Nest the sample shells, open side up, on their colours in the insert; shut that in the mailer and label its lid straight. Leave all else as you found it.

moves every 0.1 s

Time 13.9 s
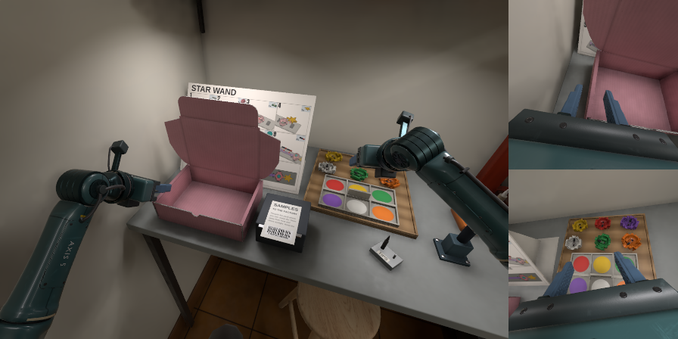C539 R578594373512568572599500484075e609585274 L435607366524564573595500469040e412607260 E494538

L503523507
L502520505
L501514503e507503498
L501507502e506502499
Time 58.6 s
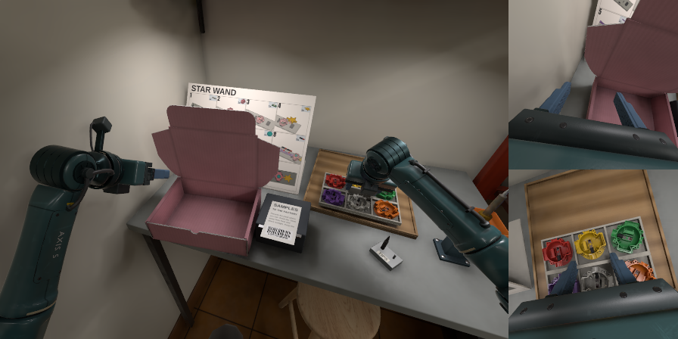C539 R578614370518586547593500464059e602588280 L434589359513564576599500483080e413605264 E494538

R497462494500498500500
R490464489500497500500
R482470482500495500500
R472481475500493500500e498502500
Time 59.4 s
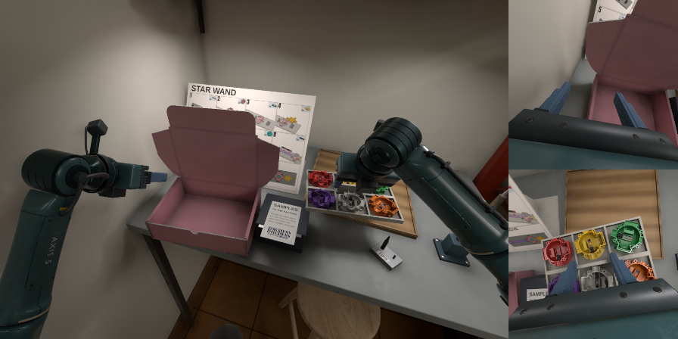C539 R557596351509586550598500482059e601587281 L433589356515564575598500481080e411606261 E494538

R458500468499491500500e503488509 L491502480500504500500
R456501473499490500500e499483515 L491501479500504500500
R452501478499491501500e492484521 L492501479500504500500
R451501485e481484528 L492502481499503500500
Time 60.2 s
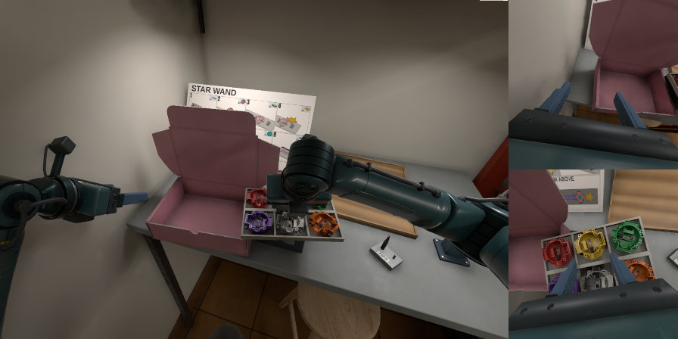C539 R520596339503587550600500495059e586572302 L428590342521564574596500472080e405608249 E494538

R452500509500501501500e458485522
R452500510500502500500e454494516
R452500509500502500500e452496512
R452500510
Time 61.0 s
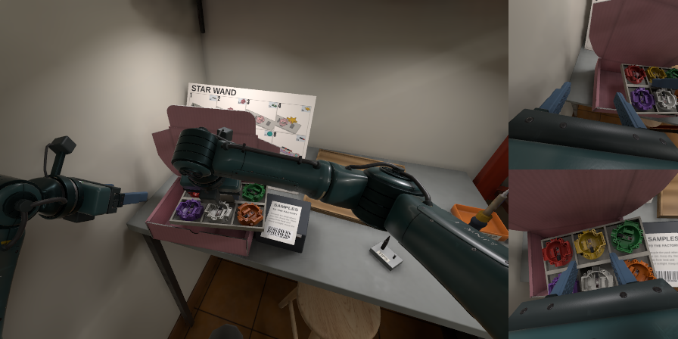C539 R479598349507587549599500487059e549566311 L428590342521564574596500472080e405608249 E494538

R473506513500505500500
R476507513500505501500
R480506512500504501500
R489503507500503500500
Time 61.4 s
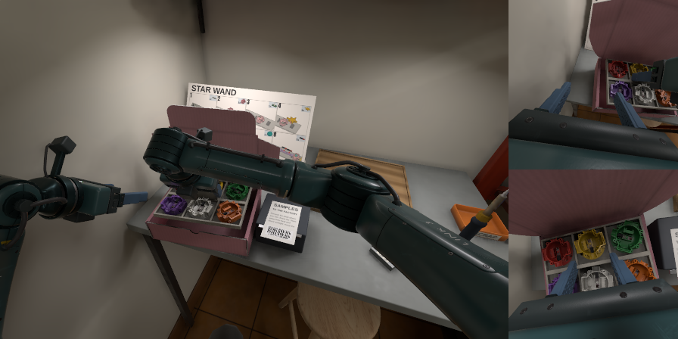C539 R469601354510587549598500480059e536564310 L428590342521564574596500472080e405608249 E494538

R497501502
hold
hold
R504508501
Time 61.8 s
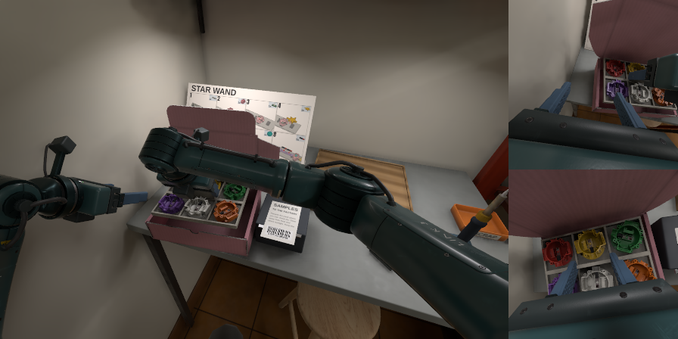C539 R468601355511587549598500479059e534564309 L428590342521564574596500472080e405608249 E494538

R506517502
R505525502500501500500
R502529501
R500529499
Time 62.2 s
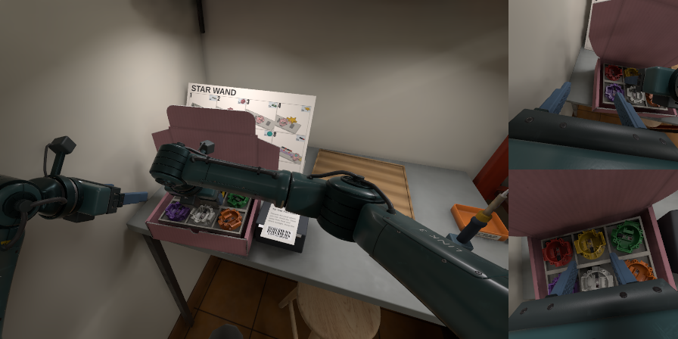C539 R470611356511587548598500478059e536569308 L428590342521564574596500472080e405608249 E494538

R500526499
R500519500
R500514500
R499507499
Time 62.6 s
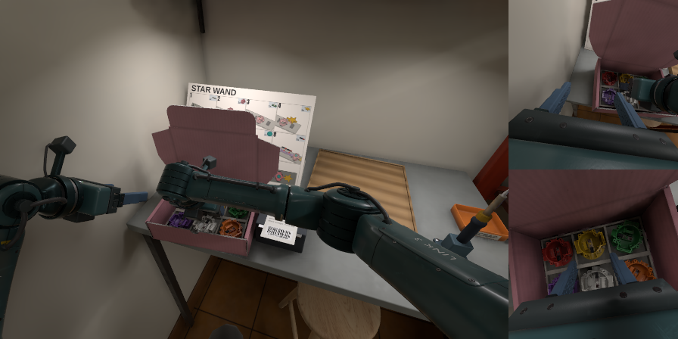C539 R470619356511587549598500478059e536572307 L428590342521564574596500472080e405608249 E494538

R500503499500500500513
hold
R500501500
hold
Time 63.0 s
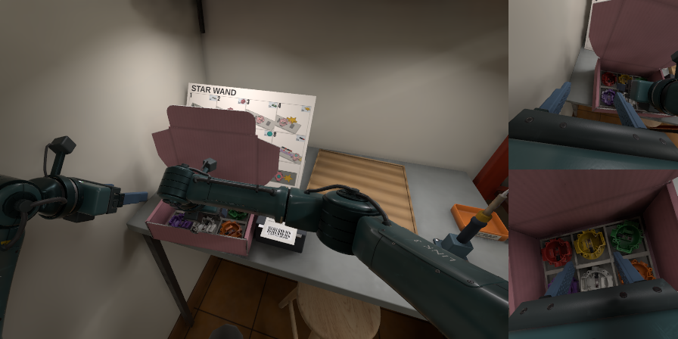C539 R470621355511587549598500478072e536573306 L428590342521564574596500472080e405608249 E494538

hold
hold
R500489500
R500476500
R501465501
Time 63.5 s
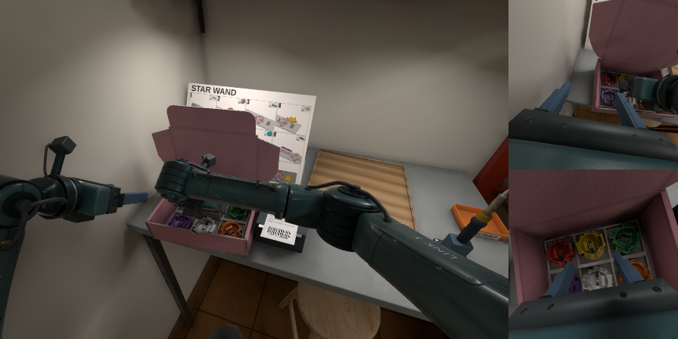C539 R470617355511587549598500478072e536571307 L428590342521564574596500472080e405608249 E494538

R502461500
R505463500501499500500
R509469499502498500514
R511476501506495499500
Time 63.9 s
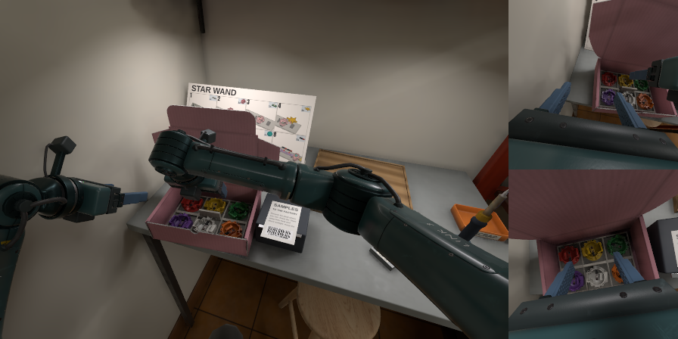C539 R472600355510586550598500480074e539565310 L428590342521564574596500472080e405608249 E494538

R511481501511491499524
R512484501514490499500
R513485501514489499517
R514487500513489499500
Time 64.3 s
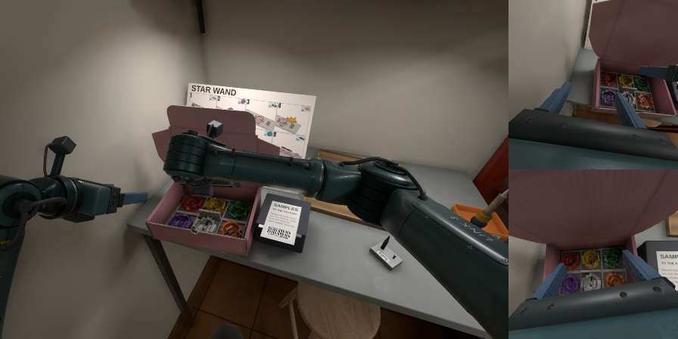C539 R476593355504577564600501492103e549563312 L428590342521564574596500472080e405608249 E494538

R514488500512491499500
R509493500508495499500
hold
hold
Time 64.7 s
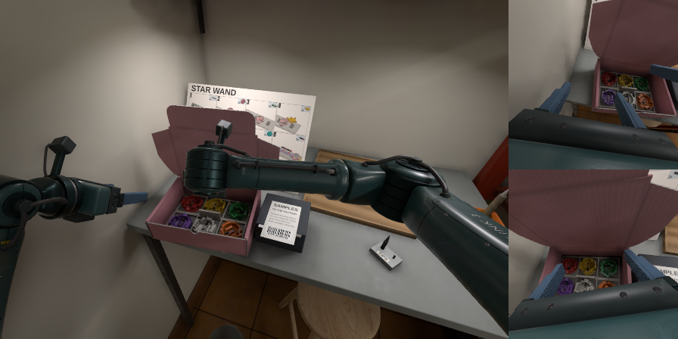C539 R481589355498567575600500503109e557562313 L428590342521564574596500472080e405608249 E494538

hold
B499499499
B493495496
B481487491
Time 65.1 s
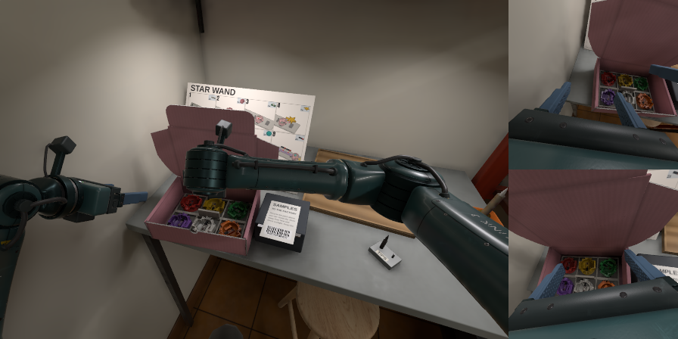C539 R481590355498567574600499503109e557562312 L428590342521565573596500472080e405608249 E494538

B470479486
B463474483
B463474482
B469478485
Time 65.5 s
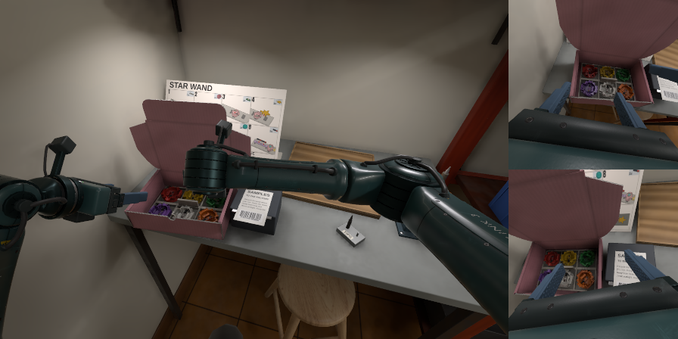C539 R481589355498567574600500503109e556562313 L428590342521564574596500472080e405608250 E494538

B479485490
hold
hold
hold
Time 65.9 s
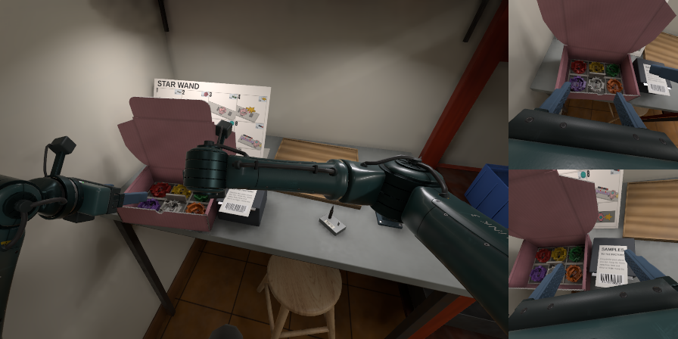C539 R481589355498567574600500503109e557562313 L428590342521564574596500472080e405608249 E494538

R500500500
hold
hold
hold
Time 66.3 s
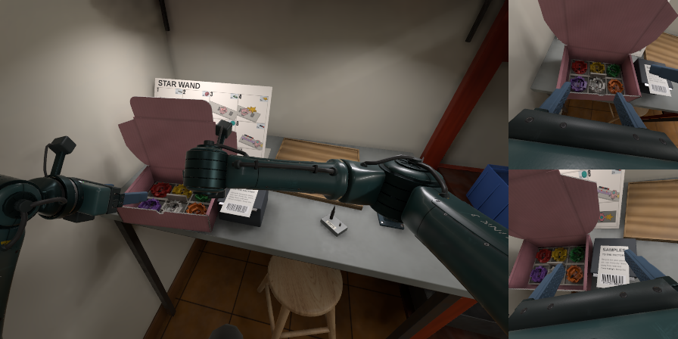C539 R481589355498567574600500503109e557562313 L428590342521564574596500472080e405608249 E494538

R498500506500499500500 L496500510500501500504
R496500511501498500500 L492499521500502500510
R495500514501498500500 L489500529500503500500
R495500514501497500500 L488500532500504500505
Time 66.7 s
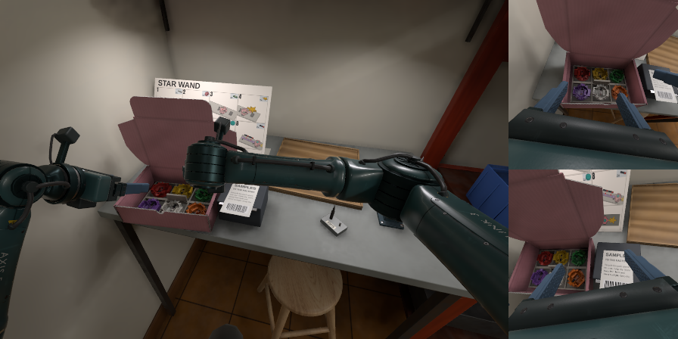C539 R479589360496566575600499506109e556562313 L424590352524564573595500469094e404605254 E494538

R494499516501497501500 L487499534500504500500
R493499518500497501500 L487499534500504500505e501487524
R493500519500497500500 L487499534501504500500
R493500518501496500500 L488499534501504500506
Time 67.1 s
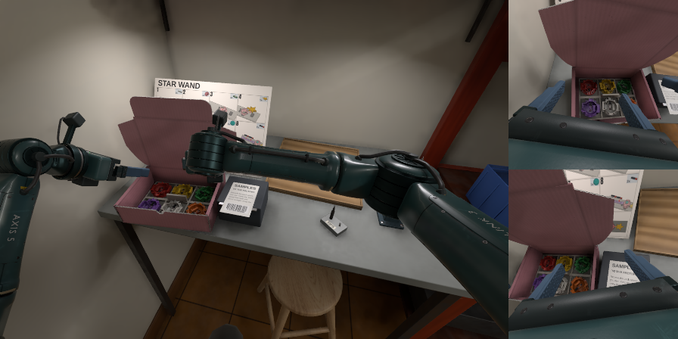C539 R477589368492566575599500510109e555561313 L419590366528564571593500463104e404599265 E494538

R493499516 L488499534500503501500
R495499514501497501500 L488499533500503501503
R496499513 L489499529500503500500
R496499512501498500500 L491499524501503500500
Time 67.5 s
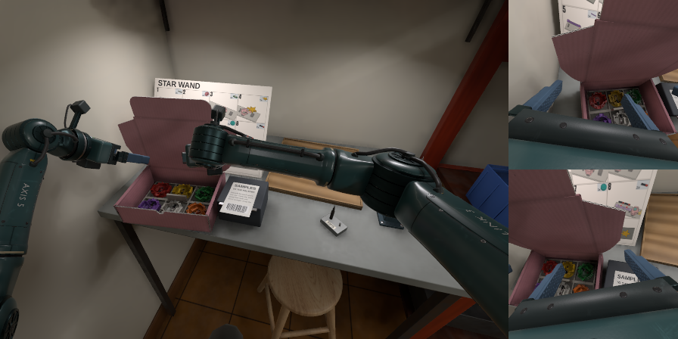C539 R475589373489565575599500514109e553560313 L414589378531565570591500459109e404591275 E494538

R497499507 L495499514
R499500502 L498500504500500500500
L500500500
hold
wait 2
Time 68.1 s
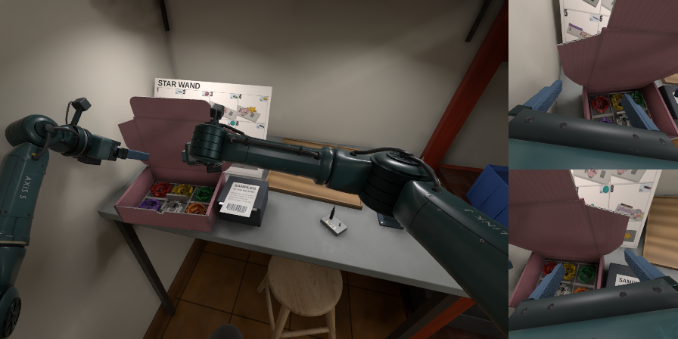C539 R474589375489564576599500515109e552560313 L413589382532564569591500458109e404588278 E494538

R499500500
hold
R498500500
R499500500
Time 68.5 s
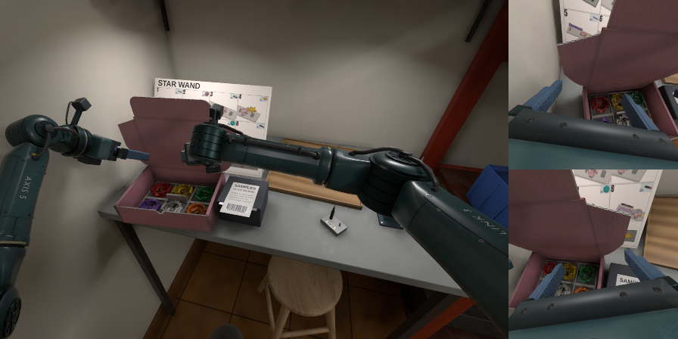C539 R473589375489564576599500515109e552560313 L413589382532564569591500458109e404588278 E494538

hold
hold
R502500507 L500500506
R504500514 L500500514e507493511
R506500521 L501500521e510488517
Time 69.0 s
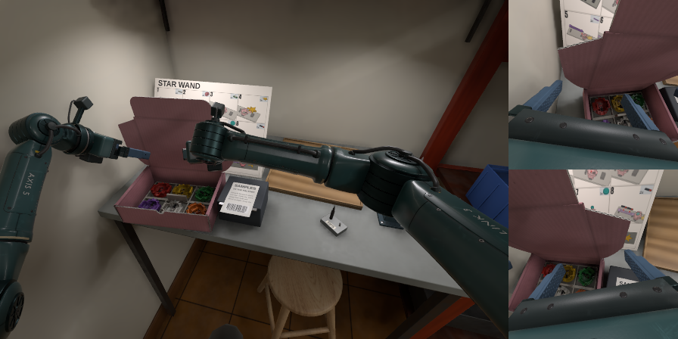C539 R474589378489564576599500515109e552559313 L413589385532564569591500458109e405587280 E494538

R506500524 L502499524
R504500522 L502499522
R501500517 L504500517
R497500513 L506500512
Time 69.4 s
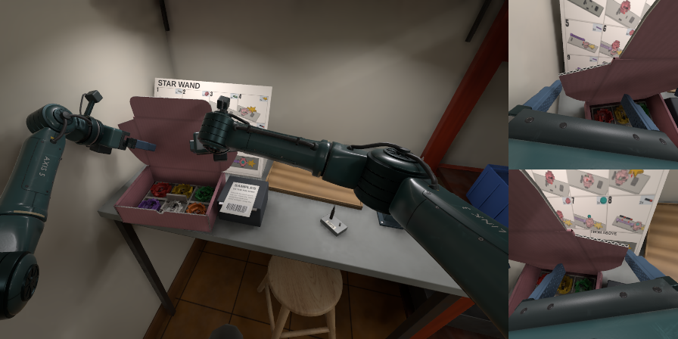C539 R476589387489565575599500515109e550558313 L414589394533564569591499458109e409580287 E494538

R495500510 L507499509
R495500505500502500500 L506500503500497500500
R496499500500505500500 L504500498500494500500
R496499497501509500500 L503500496501492500500
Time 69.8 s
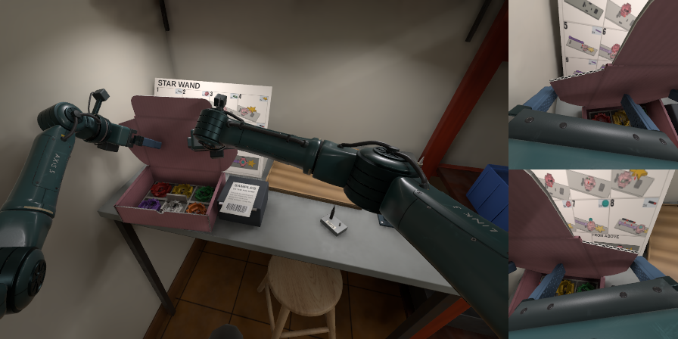C539 R474589389491565576599500512110e546558313 L416589396529564571592500462109e411581287 E494538

R496500495501511500500 L503500495501490500500
R494500494500511500500 L504500494500489500500
R493500495500511500500 L505500494500489500500
R493500495500511501500 L507500494500490500500
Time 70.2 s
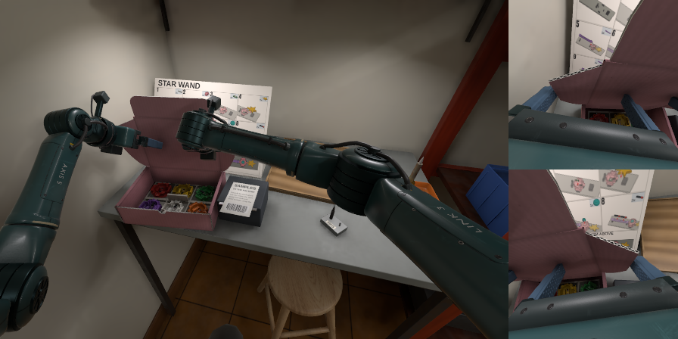C539 R474589388503564576600499497110e538557312 L416589394518564574597500476110e411586284 E494538

R492500494500510501500 L508499494500491500500
R492500495500509500500 L509500495500492499500e501505496
R492500496500507500500 L509501496500493499500e499503497
R494500497500504501500 L505501497500496500500
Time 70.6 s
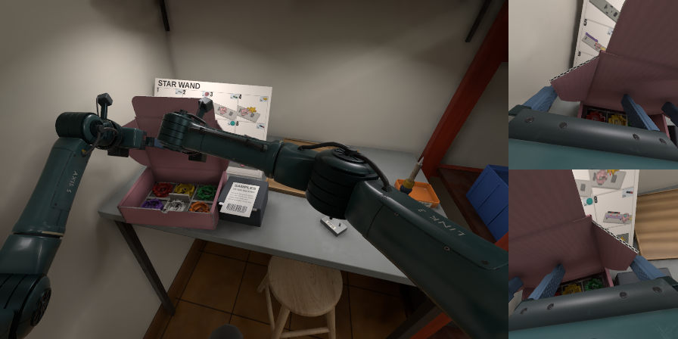C539 R471589386514564575598499482110e529556310 L418589391508564576599500490110e412588282 E494538

hold
hold
R499500500500499500496 L502500500499500500496
R500500500500499500487 L502500500499500500487e494496500
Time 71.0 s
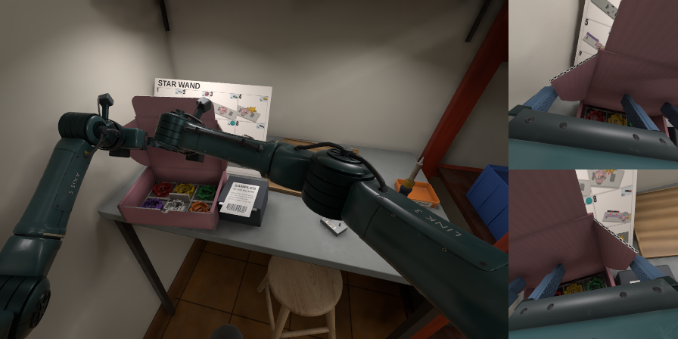C539 R471589386516564575598500480109e529556309 L418589391505564576600500493106e412588282 E494538

R501500499 L501500499e491496498
R501501499500499500484 L499500499500500499486e492497498
R503501500500498500500 L499500499
R503501500500498501480 L499501499500499500481
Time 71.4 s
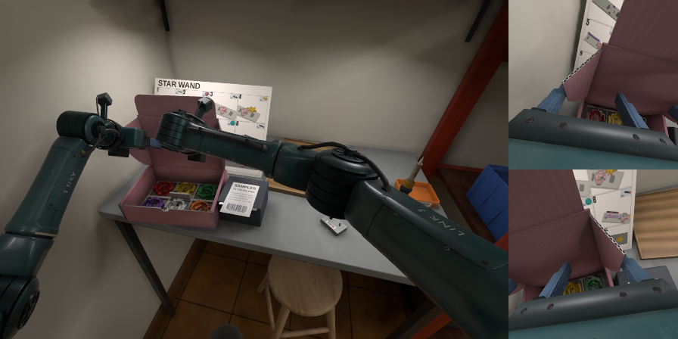C539 R471588385515564575598499480085e531556310 L418589391505564576600500493084e408587282 E494538

R504501500500498501500 L498501499
R503501500500498500478 L498502499500499500479
R504501501499498500500 L498502499
R503501500499498500480 L499501499499500500479
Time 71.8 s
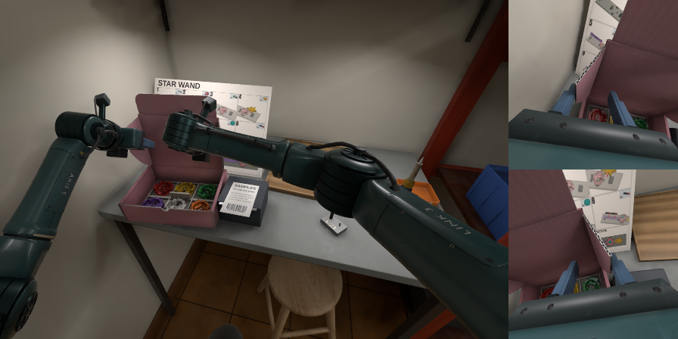C539 R474588385513565575599500483054e534557311 L417589390504564577600500495054e408587281 E494538

L499501499
R501501500500499500479 L500501498500500500478
R500501499 L500501497
R500501498500500501477 L500501497500500500478
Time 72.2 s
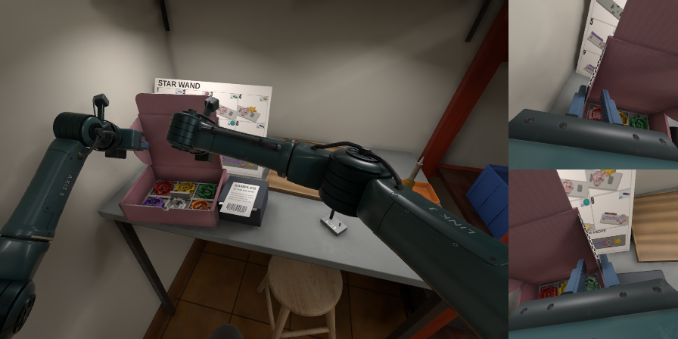C539 R475588385512565575599499485025e536557311 L416589389504564576600500495024e407588281 E494538

R499501497 L499500497
R499501496500500500484 L500500497500500499485
R499500497 L500500497
R499500497 L500500497500500500500
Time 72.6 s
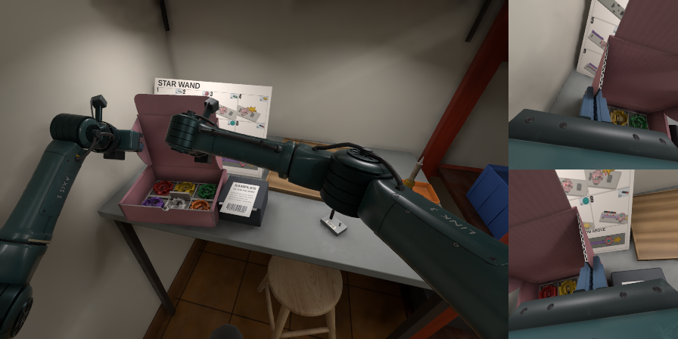C539 R474589384512565575599500484002e536557311 L416589388504564576600500495002e407588279 E494538

hold
hold
hold
R500501497503500500500 L501501498502500500500
